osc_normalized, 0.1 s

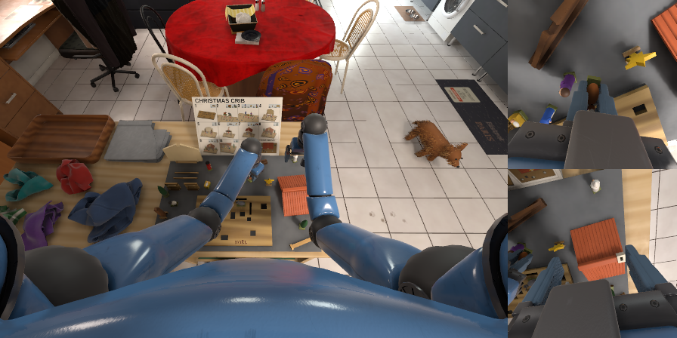R 553 -187 210, 10 0 -99, 0 -100 0, 94. L 535 7 87, 1 0 -100, -64 -77 0, 17. Base. Head 0 60. Camera 97 0 910, 50 0 -87, 0 -100 0

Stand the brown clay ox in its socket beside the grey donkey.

[0.000, 0.000, 0.000, 0.000, 0.000, 0.000, -1.00, -0.051, 0.058, 0.032, -0.001, -0.005, 0.234, 1.00, 0.000, 0.000, 0.000, 0.000, 0.000]
